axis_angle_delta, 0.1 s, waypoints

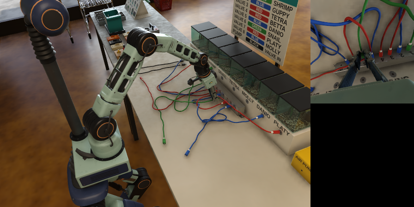R 643 168 47, 35 1 -94, -2 100 0, 13. Base. Camera 75 -794 929, 18 75 -63, 94 -32 -10

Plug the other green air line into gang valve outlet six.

position: -0.1 0.3 -0.1; rotation: 0.96 0.28 -0.02 0.4; gripper: 0.0
base: 0.0 0.0 0.0
